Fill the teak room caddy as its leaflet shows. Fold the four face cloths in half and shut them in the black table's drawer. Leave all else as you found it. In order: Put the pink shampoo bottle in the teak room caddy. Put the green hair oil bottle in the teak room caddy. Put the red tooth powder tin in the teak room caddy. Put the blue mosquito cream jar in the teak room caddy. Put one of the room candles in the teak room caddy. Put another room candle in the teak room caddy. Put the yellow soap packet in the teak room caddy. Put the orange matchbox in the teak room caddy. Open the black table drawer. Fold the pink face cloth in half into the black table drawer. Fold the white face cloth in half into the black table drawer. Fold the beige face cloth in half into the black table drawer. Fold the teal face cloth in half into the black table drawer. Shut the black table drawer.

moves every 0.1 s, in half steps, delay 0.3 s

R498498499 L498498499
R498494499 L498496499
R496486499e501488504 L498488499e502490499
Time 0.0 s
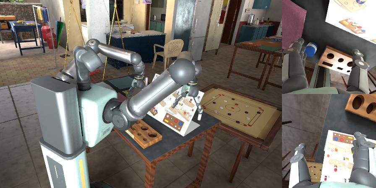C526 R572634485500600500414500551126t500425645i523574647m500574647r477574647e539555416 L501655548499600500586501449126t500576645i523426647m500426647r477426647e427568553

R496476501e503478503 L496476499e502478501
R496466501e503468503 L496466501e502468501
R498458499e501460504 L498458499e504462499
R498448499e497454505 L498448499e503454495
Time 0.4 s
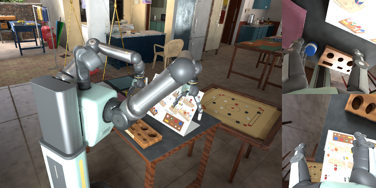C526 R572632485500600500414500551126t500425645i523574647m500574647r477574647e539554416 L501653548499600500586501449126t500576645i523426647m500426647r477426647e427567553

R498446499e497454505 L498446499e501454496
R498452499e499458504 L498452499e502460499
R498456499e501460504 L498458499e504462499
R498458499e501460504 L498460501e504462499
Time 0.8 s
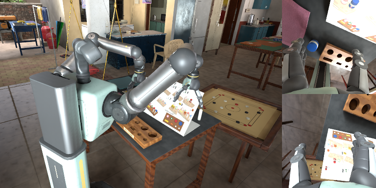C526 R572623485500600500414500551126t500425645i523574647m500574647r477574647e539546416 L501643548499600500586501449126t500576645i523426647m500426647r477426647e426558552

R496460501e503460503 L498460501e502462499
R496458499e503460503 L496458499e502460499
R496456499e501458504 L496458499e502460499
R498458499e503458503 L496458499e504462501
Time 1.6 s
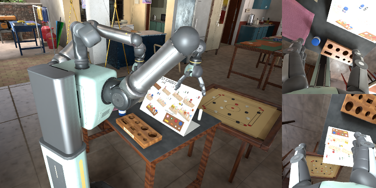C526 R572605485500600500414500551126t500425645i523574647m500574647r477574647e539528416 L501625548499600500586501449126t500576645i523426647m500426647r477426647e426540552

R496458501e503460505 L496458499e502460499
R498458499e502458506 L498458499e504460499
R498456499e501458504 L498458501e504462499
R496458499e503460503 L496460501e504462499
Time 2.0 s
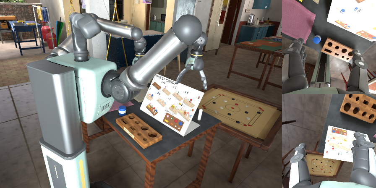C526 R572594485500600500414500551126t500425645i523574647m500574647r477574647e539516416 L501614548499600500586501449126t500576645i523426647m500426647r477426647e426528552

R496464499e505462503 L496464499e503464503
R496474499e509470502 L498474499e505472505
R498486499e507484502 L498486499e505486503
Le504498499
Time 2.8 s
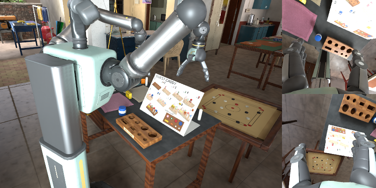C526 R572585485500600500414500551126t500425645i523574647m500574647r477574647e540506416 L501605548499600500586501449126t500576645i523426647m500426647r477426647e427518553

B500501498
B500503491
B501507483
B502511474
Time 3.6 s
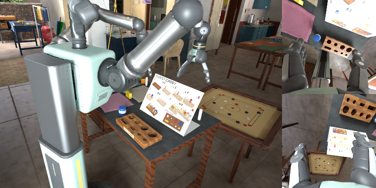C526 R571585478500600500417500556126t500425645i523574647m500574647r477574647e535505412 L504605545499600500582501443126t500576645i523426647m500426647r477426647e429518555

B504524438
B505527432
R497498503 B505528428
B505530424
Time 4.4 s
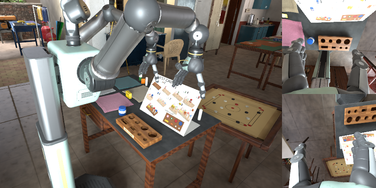C526 R556585439500600500444500583126t500425645i523574647m500574647r477574647e500505391 L518605526499600500556501417126t500576645i523426647m500426647r477426647e451518562

B505532419
B506531420
B505529425
B505528428
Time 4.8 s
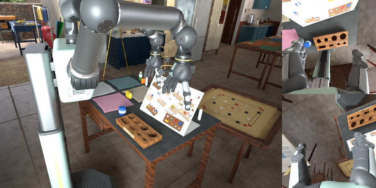C526 R535585414500600501469499595126t500425645i523574647m500574647r477574647e465506384 L524605508499600500530501405126t500576645i523426647m500426647r477426647e471518562

B504527432
B504525438
B503522444
B503520449
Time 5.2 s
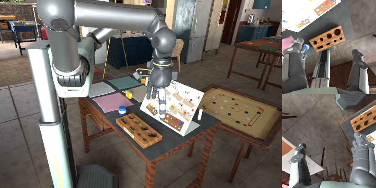C526 R517584401500600501488499599126t500425645i523574647m500574647r477574647e445506385 L524605496499600501511501401126t500576645i523426647m500426647r477426647e482518559

B502517457
B502514465
B502510474
B501507481
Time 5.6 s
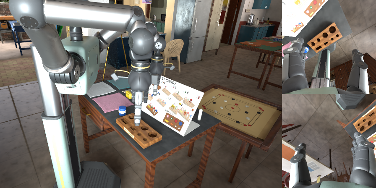C526 R500584393500600500505500600126t500425645i523574647m500574647r477574647e426506389 L523605485499600501494501400126t500576645i523426647m500426647r477426647e492518554

B500504490
hold
hold
hold
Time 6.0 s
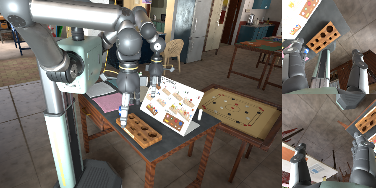C526 R493585391500600500512500599126t500425645i523574647m500574647r477574647e416506393 L522605481499600501487501401126t500576645i523426647m500426647r477426647e497518551

hold
L492498519500492500500t500496500i500504500m500504500r500504500e497492513
L487498537500482500500t500493500i500507500m500507500r500507500e494484531
L483498554500474500500t500490500i500509500m500509500r500509500e499488550
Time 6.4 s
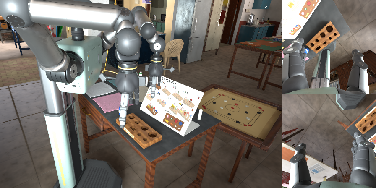C526 R492584391500600500512500599126t500425645i523574647m500574647r477574647e416506393 L522605481499600501487501401126t500576645i523426647m500426647r477426647e497518551

L481498563500468500500t500490500i500510500m500510500r500510500
L482498567500466500500t500491500i500510500m500510500r500510500
L485498568500466500500t500492500i500510500m500510500r500510500
L486498566500468500500t500494500i500510500m500510500r500510500e489490561
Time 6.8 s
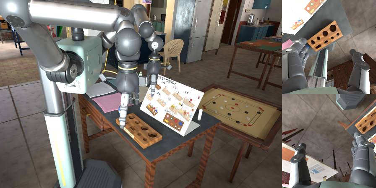C526 R492584391500600500512500599126t500425645i523574647m500574647r477574647e416505393 L519604491499600501505501400111t500566645i523437647m500437647r477437647e497515561

L488498565500468500500t500494500i500504500m500504500r500504500e482484556
L490496567500466500500t500493500i500504500m500504500r500504500
L492498566500466500500t500501500i500502500m500502500r500502500
L497500567500466500500t500491501i500508500m500508500r500508500
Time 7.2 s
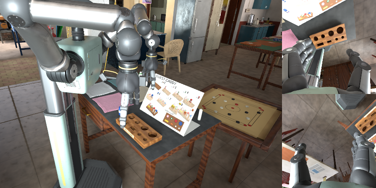C526 R493585391500600500512500599126t500425645i523574647m500574647r477574647e416506393 L517604503500600500527501404093t500558646i523447647m500447647r477447647e496515572

L499498566500468500500t500500499i500501500m500501500r500501500e489504554
L503498565500468500500t500497499e476492550
L504498563500466500500e473490546
L504498563500466500500e479502547
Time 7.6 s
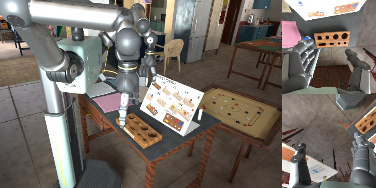C526 R492584391500600500512500599126t500425645i523574647m500574647r477574647e416506393 L516604517500600500551500414083t500553646i523452647m500452647r477452647e494515586

L508498564500468500500e485510545
L515500564500468500500
L516500562500466500500
L518500561502466499500
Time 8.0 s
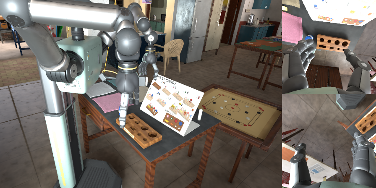C526 R492584391500600500512500599126t500425645i523574647m500574647r477574647e416506393 L517604533500600500573500432084t500552645i523450647m500450647r477450647e488515601

L521498558500466500500e480500528
L525498556500468500500e476492521
L527498557500468500500e484500519
L532500560502466499500
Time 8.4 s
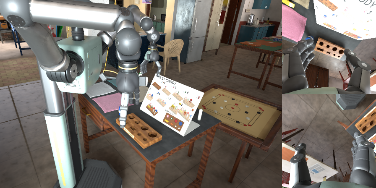C526 R493584391500600500512500599126t500425645i523574647m500574647r477574647e416506393 L521604544500600500587500450084t500552645i523450647m500450647r477450647e486518608

L537500561502466499500
L537502563500466500500
L538502567500466500500
L540502566499468498500
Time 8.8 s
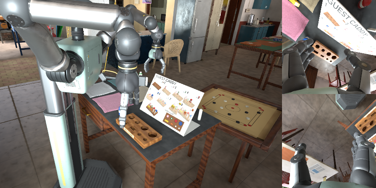C526 R492584391500600500512500599126t500425645i523574647m500574647r477574647e416506393 L528604556500600500596500473084t500552645i523450647m500450647r477450647e482518613

L540504566501468498500e501510510
L540506568502466499500e503508503
L542504566500466500500e507510502
L544506565500466500500
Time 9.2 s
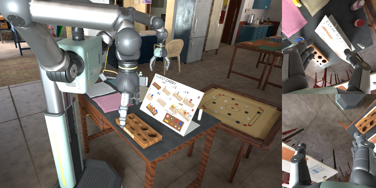C526 R493584391500600500512500599126t500425645i523574647m500574647r477574647e416506393 L538605571500600499600500499084t500552645i523450647m500450647r477450647e481522618

L543508563502466499500
L542510559502468499500
L542510557499468498500
L541510553499468498500
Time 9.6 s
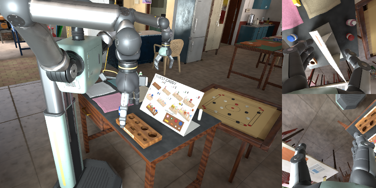C526 R493584391500600500512500599126t500425645i523574647m500574647r477574647e416506393 L549607587499600500596501527084t500552645i523450647m500450647r477450647e483525620

L540514550502472499500
L546528540502478499500
L553544530500484500500
L556554523499486498500
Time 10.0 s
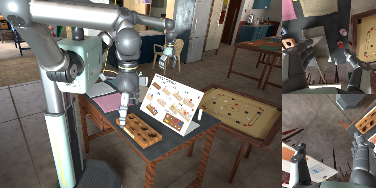C526 R492584391500600500512500599126t500425645i523574647m500574647r477574647e416506393 L557609597500600500588500547084t500552645i523450647m500450647r477450647e486527619

L552556517501488498500
L540546510501490498500
L528532505
L513514503499498498500
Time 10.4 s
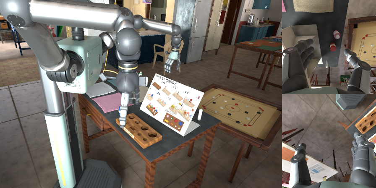C526 R493584391500600500512500599126t500425645i523574647m500574647r477574647e416506393 L569619603500600500582501558084t500552645i523450647m500450647r477450647e494533613

hold
hold
hold
hold
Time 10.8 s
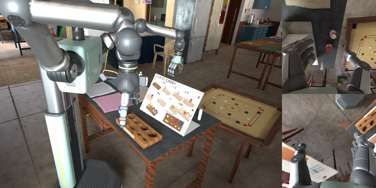C526 R493584391500600500512500599126t500425645i523574647m500574647r477574647e416506393 L575626605500600500579500561084t500552645i523450647m500450647r477450647e500539609

hold
hold
L496496499
hold
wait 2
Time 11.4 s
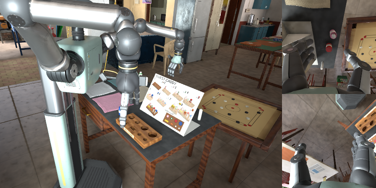C526 R493584391500600500512500599126t500425645i523574647m500574647r477574647e416506393 L575625605500600500580500561084t500552645i523450647m500450647r477450647e500539609

L502514506t500497500i500503500m500503500r500503500
L506530509t500495500i500504500m500504500r500504500
L509544512i500504500m500504500r500504500
L512552513i500504500m500504500r500504500e523546492
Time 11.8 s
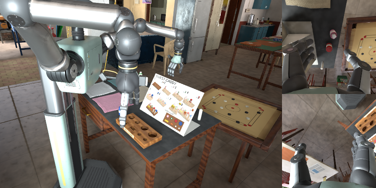C526 R492584391500600500512500599126t500425645i523574647m500574647r477574647e416506393 L574625604500600500580500561084t500552645i523450647m500450647r477450647e500539609

L512558513500498500500t500498500i500505500m500505500r500505500
L509558512t500498500
L506556509t500497500i500503500m500503500r500503500e518548491
L503556505t500497500
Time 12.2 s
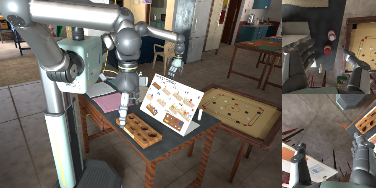C526 R493584391500600500512500599126t500425645i523574647m500574647r477574647e416506393 L577636607500600500579500561075t500548645i523455647m500455647r477455647e504548608

L501558504t500497500
L499558502i500501500m500501500r500501500e511546493
L498556501t500494500i500504500m500504500r500504500e509548496
L496558501t500499500i500500499m500500499r500500499
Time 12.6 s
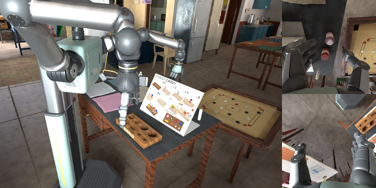C526 R493584391500600500512500599126t500425645i523574647m500574647r477574647e416505393 L579649609500600500579500561069t500545645i523458647m500458647r477458647e507557607

L498552501t500499500i500499500m500499500r500499500
L498546499i500499500m500499500r500499500e507540486
L498536499e507536488
L496526501
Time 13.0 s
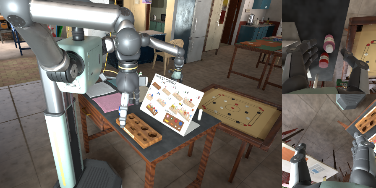C526 R493584391500600500512500599126t500425645i523574647m500574647r477574647e416506393 L579660609500600500579500561064t500542645i523460647m500460647r477460647e508564607

L496512501
hold
hold
hold
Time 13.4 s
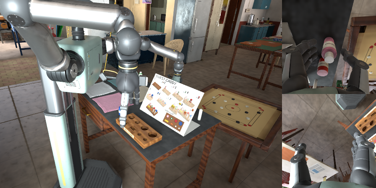C526 R493584391500600500512500599126t500425645i523574647m500574647r477574647e416505393 L579669609500600500579500561065t500542645i523459647m500459647r477459647e508570606

hold
Lt500497500i500503500m500503500r500503500
Lt500495500i500505500m500505500r500505500
Li500505500m500505500r500505500
Lt500495500i500505500m500505500r500505500
Lt500495500i500505500m500505500r500505500
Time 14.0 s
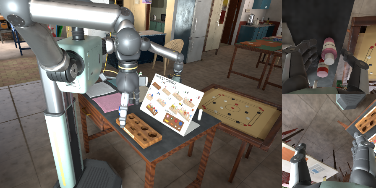C526 R493584391500600500512500599126t500425645i523574647m500574647r477574647e416505393 L579670609500600500579500561063t500541645i523460647m500460647r477460647e508571606

Lt500495500i500505500m500505500r500505500
Lt500495500i500505500m500505500r500505500
Lt500495500i500505500m500505500r500505500
Lt500494500i500505500m500505500r500505500
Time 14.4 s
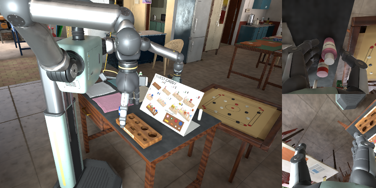C526 R493584391500600500512500599126t500425645i523574647m500574647r477574647e416505393 L579670609500600500579500561053t500537645i523466647m500466647r477466647e508571606

Lt500494500i500505500m500505500r500505500
Lt500494500i500505500m500505500r500505500
Lt500494500i500505500m500505500r500505500
Lt500500499i500505500m500501500r500505500
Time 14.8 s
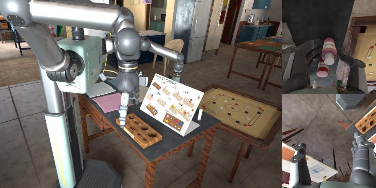C526 R493584391500600500512500599126t500425645i523574647m500574647r477574647e416505393 L579670609500600500579500561042t500531645i523471647m500471647r477471647e508571606

Li500505500r500505500
Li500505500r500505500
Li500505500r500505500
Li500505500r500505500
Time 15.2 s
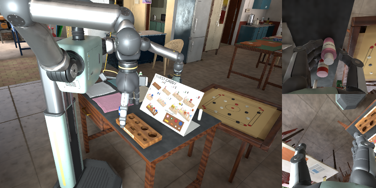C526 R493584391500600500512500599126t500425645i523574647m500574647r477574647e416505393 L579670609500600500579500561036t500528645i523478647m500474647r477478647e508571606

Lt500500501i500505500r500505500
Li500505500r500501500
Li500505500
Lt500499500i500505500
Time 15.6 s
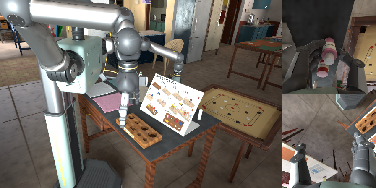C526 R493584391500600500512500599126t500425645i523574647m500574647r477574647e416505393 L579670609500600500579500561037t500529645i523483647m500474647r477482647e508571606

Li500505500
Li500506500
Li500506500
Lt500494498i500501499m500503499r500504499
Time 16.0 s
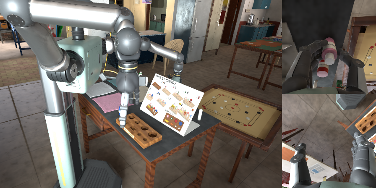C526 R492584391500600500512500599126t500425645i523574647m500574647r477574647e416505393 L579670609500600500579500561038t500530646i523490647m500474647r477483647e508571606

Lt500491497i500501498m500505499r500505498
Lt500493498m500504499
Lt500493498m500504499r500505498
Lt500492498i500501499m500505498r500506498
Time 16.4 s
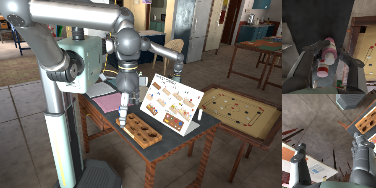C526 R493584391500600500512500599126t500425645i523574647m500574647r477574647e416505393 L579670609500600500579500561036t500529645i523494646m500475647r477483647e508571606

Lt500491498m500506499
hold
L496484499t500491498i500501500m500506499
L494462502r500507498
L489444505t500491498m500507498
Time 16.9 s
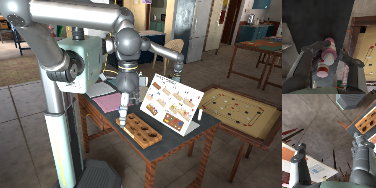C526 R493584391500600500512500599126t500425645i523574647m500574647r477574647e416505393 L579670609500600500579500561034t500527645i523495645m500475647r477484647e508571606

L482434509t500490497i500502499
L472438513t500489497m500508498r500508497
L459452519t500488497i500502499
L444464525m500509498r500509497
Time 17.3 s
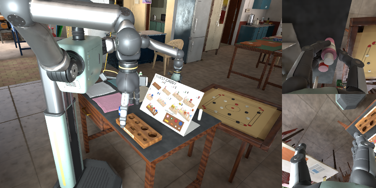C526 R493584391500600500512500599126t500425645i523574647m500574647r477574647e416505393 L577659610500600500579500561034t500527645i523496645m500475647r477484647e506564610

L431470530
L420474535
L415476537
L413480533e431494559
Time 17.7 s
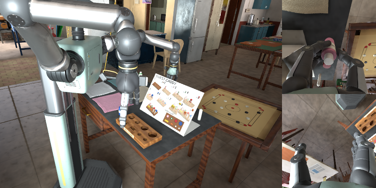C526 R493584391500600500512500599126t500425645i523574647m500574647r477574647e416505393 L569652614500600500579500561033t500526645i523497644m500475647r477484647e499559620

L416484528
L423490520
L433494511501500502500
L436496500
